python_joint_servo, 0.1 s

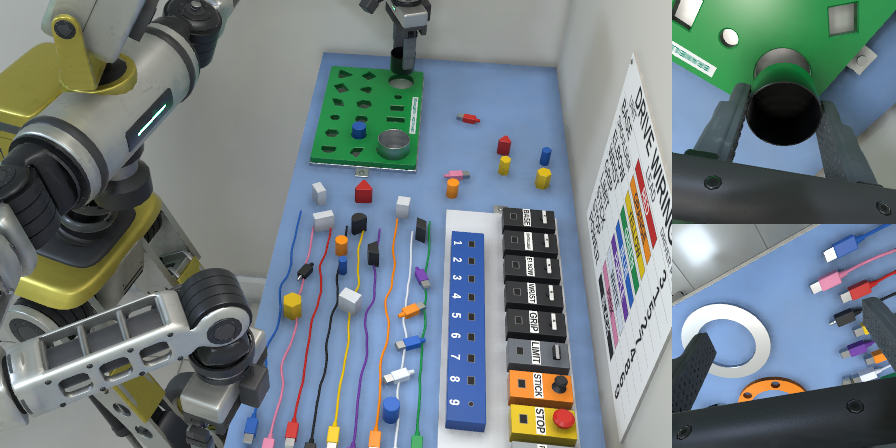R joints 103 72 -93 115 -82 97 -136, 380 -315 982, 0 0 -100, 0 100 0, 110. L joints 70 100 -73 88 94 -88 25, 299 595 928, 0 0 -100, -59 81 0, 49. Torso joints 377. Base. Camera 680 -759 1800, -26 68 -69, 93 36 0
right.servo_j([1.793, 1.251, -1.622, 2.008, -1.439, 1.686, -2.379])
right.gripper.move(0.110)
left.servo_j([1.216, 1.747, -1.266, 1.539, 1.634, -1.529, 0.429])
left.gripper.move(0.049)
torso.move(0.377)
base.move(0.000, 0.000, 0.000)

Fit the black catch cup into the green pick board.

right.servo_j([1.793, 1.250, -1.622, 2.007, -1.439, 1.686, -2.379])
left.servo_j([1.201, 1.749, -1.290, 1.545, 1.638, -1.490, 0.431])
left.gripper.move(0.039)
